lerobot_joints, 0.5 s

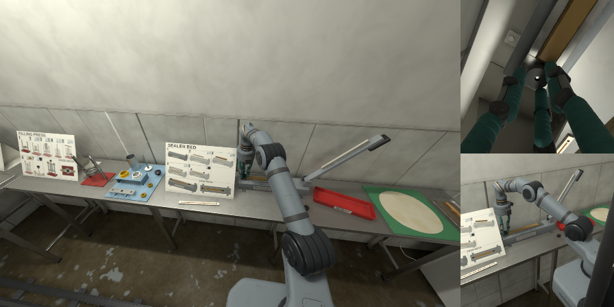R joints 3 -25 60 47 -25 87 -166, 678 180 94, 0 0 -100, -30 -95 0, 29. Torso joints 730. Camera 25 180 776, 77 10 -63, 13 -99 0
{"j1.pos": 2.6, "j2.pos": -24.5, "j3.pos": 59.5, "j4.pos": 47.2, "j5.pos": -25.3, "j6.pos": 87.4, "j7.pos": -166.3, "grip.pos": 22, "t1.pos": 730.4}

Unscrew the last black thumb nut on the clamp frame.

{"j1.pos": 3.8, "j2.pos": -25.8, "j3.pos": 58.9, "j4.pos": 48.5, "j5.pos": -24.1, "j6.pos": 85.8, "j7.pos": -144.4, "grip.pos": 34, "t1.pos": 729.9}
